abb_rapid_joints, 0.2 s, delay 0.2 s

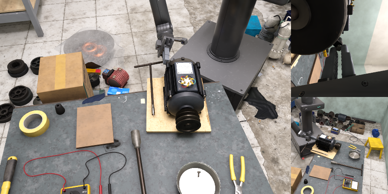R joints 61 94 18 104 -92 -71 59, 510 -98 158, 82 57 0, -14 20 97, 9. Camera 1180 293 871, -50 -38 -78, -59 81 -1
MoveAbsJ [61.2,94.1,17.8,103.9,-91.9,-70.8,59.3], vmax, fine, tool0;
g_MoveTo 9.3;

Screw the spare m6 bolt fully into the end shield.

MoveAbsJ [61.2,94.2,17.9,104.0,-91.6,-70.8,53.3], vmax, fine, tool0;
g_MoveTo 15.3;
